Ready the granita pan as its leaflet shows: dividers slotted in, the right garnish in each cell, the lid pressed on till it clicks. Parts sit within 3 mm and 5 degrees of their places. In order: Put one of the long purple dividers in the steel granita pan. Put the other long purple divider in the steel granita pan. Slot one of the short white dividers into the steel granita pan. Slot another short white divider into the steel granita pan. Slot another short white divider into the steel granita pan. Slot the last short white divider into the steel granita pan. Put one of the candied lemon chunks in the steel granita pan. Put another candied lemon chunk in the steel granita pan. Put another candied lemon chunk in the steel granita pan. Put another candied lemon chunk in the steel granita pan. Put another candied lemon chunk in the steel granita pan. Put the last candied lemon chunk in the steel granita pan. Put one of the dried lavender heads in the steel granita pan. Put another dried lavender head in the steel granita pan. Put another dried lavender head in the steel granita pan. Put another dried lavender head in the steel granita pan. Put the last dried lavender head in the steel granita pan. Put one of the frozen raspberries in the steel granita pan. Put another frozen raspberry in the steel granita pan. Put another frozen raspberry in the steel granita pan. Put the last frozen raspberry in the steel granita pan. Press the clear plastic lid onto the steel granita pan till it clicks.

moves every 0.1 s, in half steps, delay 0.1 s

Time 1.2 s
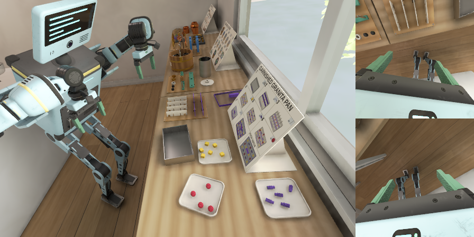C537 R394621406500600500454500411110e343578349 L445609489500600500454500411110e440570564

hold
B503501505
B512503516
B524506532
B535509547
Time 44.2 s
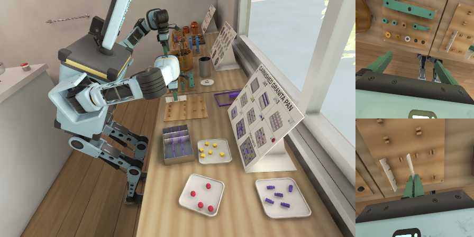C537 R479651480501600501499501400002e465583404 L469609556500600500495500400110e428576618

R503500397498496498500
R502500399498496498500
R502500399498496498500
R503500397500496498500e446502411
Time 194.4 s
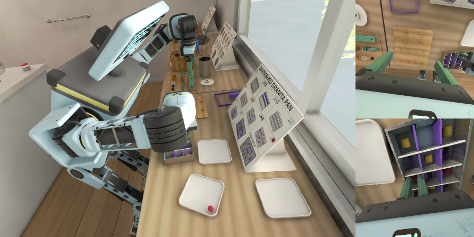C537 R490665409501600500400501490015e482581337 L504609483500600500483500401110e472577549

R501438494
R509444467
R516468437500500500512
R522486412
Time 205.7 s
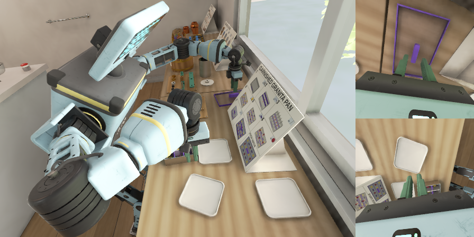C537 R496628350500600500401500490013e446575292 L565657499500600500509500400034e494595530

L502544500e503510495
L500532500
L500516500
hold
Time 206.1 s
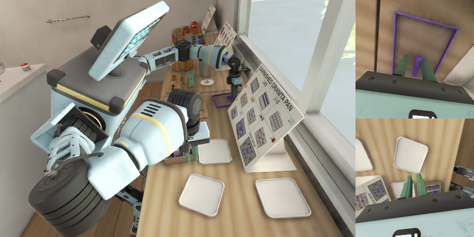C537 R496628350500600500401500490013e446575292 L565666499500600500509500400034e495598529

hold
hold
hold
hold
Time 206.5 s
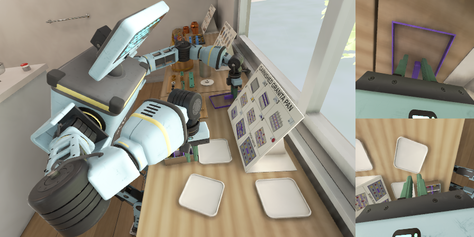C537 R496628350500600500401500490013e446575292 L565667499500600500509500400034e495598529

hold
hold
L500466498
L500434498
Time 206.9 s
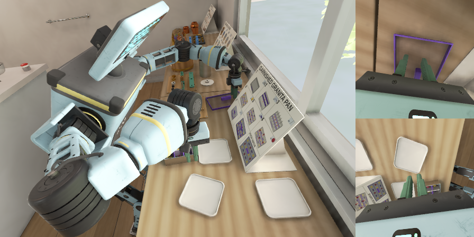C537 R496628350500600500401500490013e446575292 L565667499499600500509500400034e495598529

L500426498
L498442500502498500500
hold
L500504500500500500500
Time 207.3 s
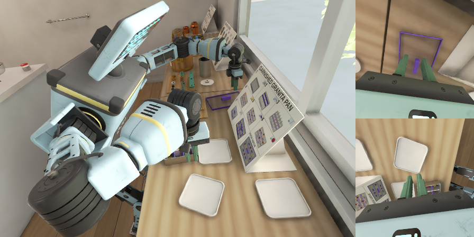C537 R496628350500600500401500490013e446575292 L565652499500600501510501400034e494592530

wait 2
R500500500 L500500500
hold
L498502499
L488502495500498500500
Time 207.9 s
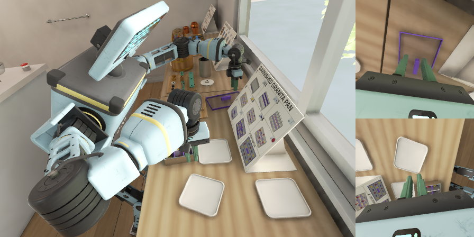C537 R496628350500600500401500490013e446575292 L565654499500600501509501400034e494593530

L475500490500496500500
L458500481500494500500
L449500477500492500500
L457500482500492500500
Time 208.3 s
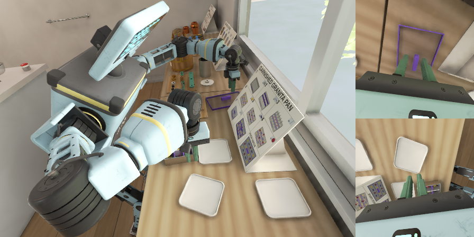C537 R496628350500600500401500490013e446575292 L558654496500600501513501401034e490592535

L470500487
L484502492498498500500
hold
L500500500
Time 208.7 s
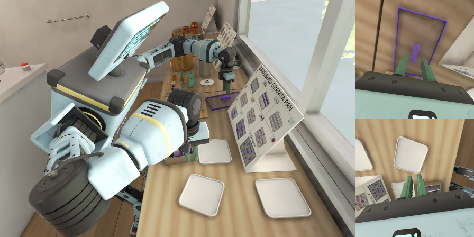C537 R496628350500600500401500490013e446575292 L552654493501600500516500401034e488592538

hold
L500502500
L500516500
L500532500500500502500
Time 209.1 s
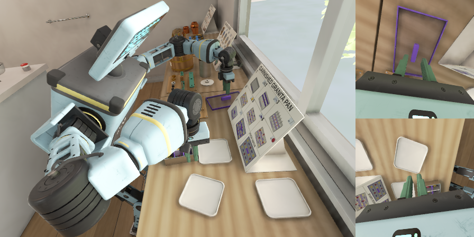C537 R496628350500600500401500490013e446575292 L552655493501600500516500401034e488593538

L500542500
L500546500e507510494
L500542500
L500532500
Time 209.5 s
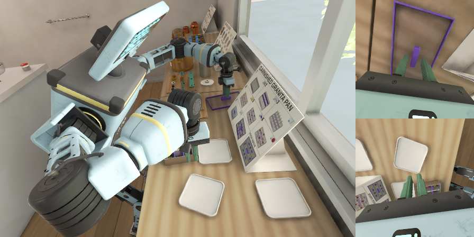C537 R496628350500600500401500490013e446575292 L552663493499600500516500401034e489595537

L500518500
hold
hold
L500500500500500500466
hold
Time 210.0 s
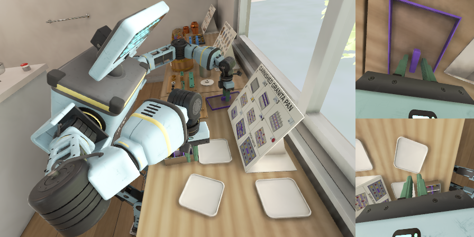C537 R496628350500600500401500490013e446575292 L552667493500600500516500401034e490597536

hold
hold
L500496500
L500476500
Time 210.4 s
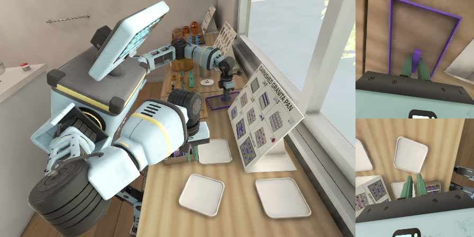C537 R496628350500600500401500490013e446575292 L552667493500600500516500401015e490597536

L500454500
L498438500
L496432499500498500500
L475444492500484500500
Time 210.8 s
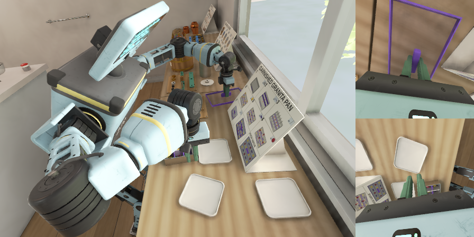C537 R496628350500600500401500490013e446575292 L552659493500600500516500401015e489594537

L451466483500468500500
L430484476500456500500e472488527
L418492466500450500500e472492527
L413496453498448500500e478492520
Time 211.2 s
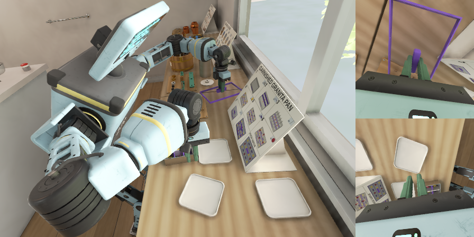C537 R496628350500600500401500490013e446575292 L542650490500600500537500407015e484590542

L414498441498448500500
L420498431498450500500
L424498426498454500500
L429498420499458502500
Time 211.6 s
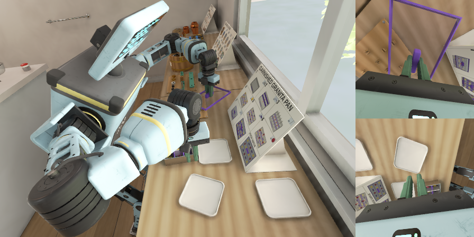C537 R496628350500600500401500490013e446575292 L523649478501600500570499428015e482589544

L434498413500460502500e539482456
L437498410500460500500e543476447
L439498410498462500500e545482438
L443498409498466500500e547484429
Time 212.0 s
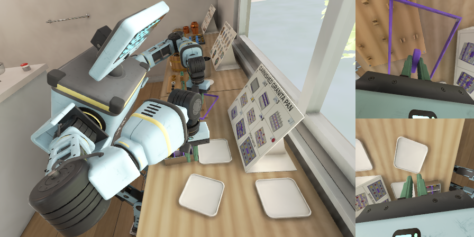C537 R496628350500600500401500490013e446575292 L508649460500600501588500453015e489585535

L446498406498468500500e547482415
L448498404498468500500e544480409
L450498403500468500500e540478400
L452498403500470498500
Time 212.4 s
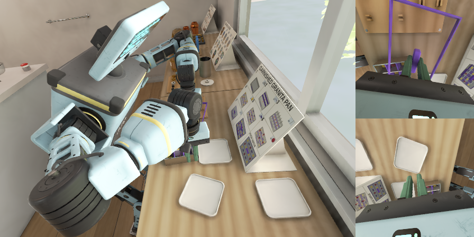C537 R496628350500600500401500490013e446575292 L496649440500600500597500477015e499581516

L454498402498472499500
L454500404498472500500
L458502411498474500500e508492397
L467510432498480500500e504498423
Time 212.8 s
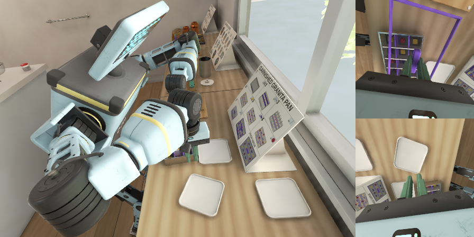C537 R496628350500600500401500490013e446575292 L485649419501600500600499499015e505579492

L480516458498488500500e500502449
L491512481e501506477
L499504496500498500500e501504494
hold
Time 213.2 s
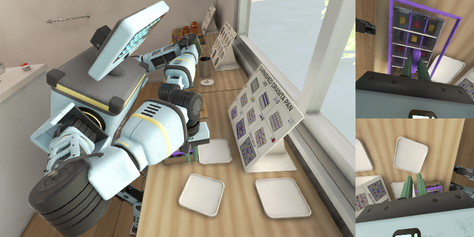C537 R496628350500600500401500490013e446575292 L480651408501600500600500510015e505579479

L500500500
L498502499
L489508498499500502500
L483514498499498502500
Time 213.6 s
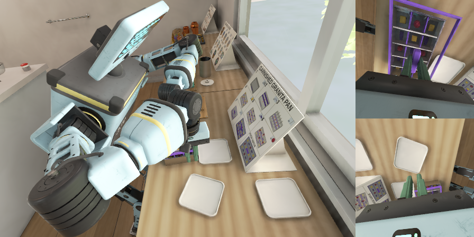C537 R496628350500600500401500490013e446575292 L480652408501600500599499510015e505579479

L489518498
L498518499
L500512500
L500508500
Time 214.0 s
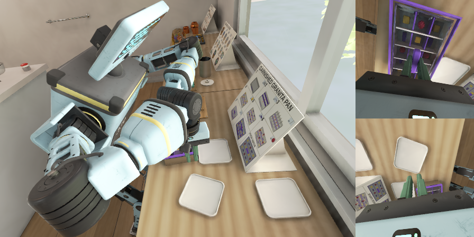C537 R496628350500600500401500490013e446575292 L477655408500600499599501511015e506581478

L500508500
L500508500
L500508500
L500508500
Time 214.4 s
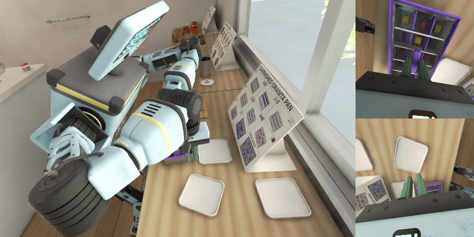C537 R496628350500600500401500490013e446575292 L477657408500600499599501511015e506582478

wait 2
L500506500
L500512500
L500518500
L500522500
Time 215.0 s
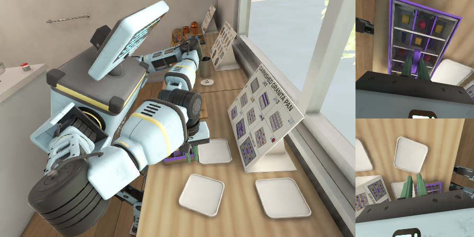C537 R496628350500600500401500490013e446575292 L477658408499600500599501511015e506583477

L500524500
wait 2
L500512500
L500502500
L500498500
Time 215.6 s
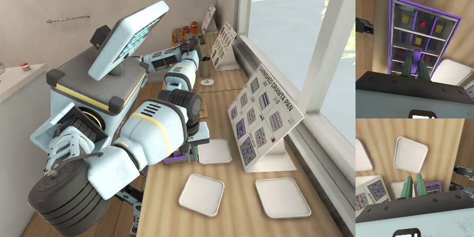C537 R496628350500600500401500490013e446575292 L477659408499600500599501511015e506583477

L500494500
hold
hold
L500496500
L500500500498500500525
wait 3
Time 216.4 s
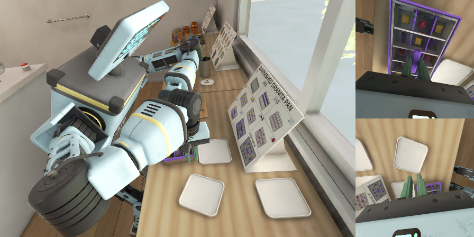C537 R496628350500600500401500490013e446575292 L477659408499600500599501511015e506583477

hold
hold
L500498500
L500482500
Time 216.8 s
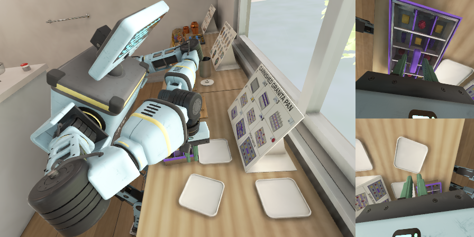C537 R496628350500600500401500490013e446575292 L477658408499600499599501511040e506583478

L500460500e493470504
L500440502
L502428508
L509426520
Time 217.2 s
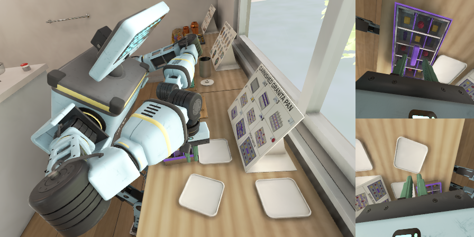C537 R496628350500600500401500490013e446575292 L478648408499600499599501511040e505578479

L517430535
L522442550
L527452561
L530460567
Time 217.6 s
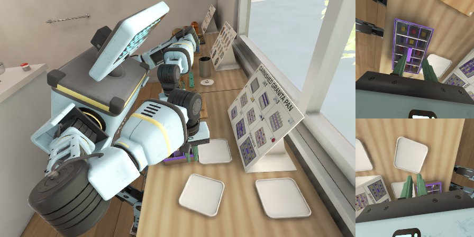C537 R496628350500600500401500490013e446575292 L482634417499600499599501511040e503572490

L530464567e482492578
L525472554e482490560
L519480537
L509490520
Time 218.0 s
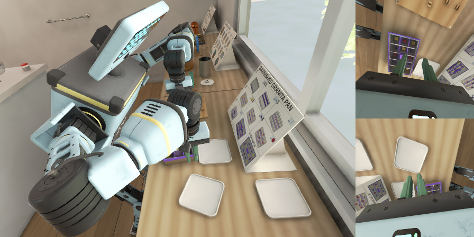C537 R496628350500600500401500490013e446575292 L488627430499600499599501511040e500570506

hold
hold
hold
hold
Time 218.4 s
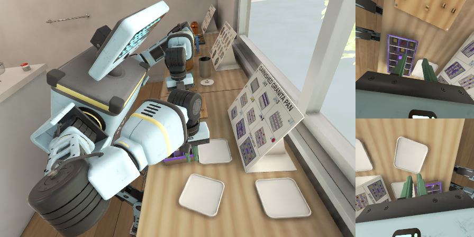C537 R496628350500600500401500490013e446575292 L489626431499600499599501511040e499570509

hold
hold
hold
hold
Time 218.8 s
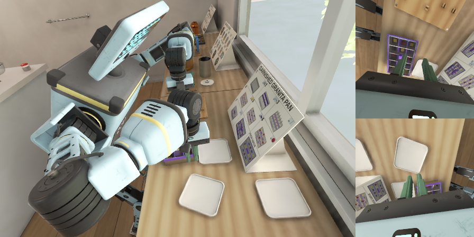C537 R496628350500600500401500490013e446575292 L489626431499600499599501511040e499570509

hold
hold
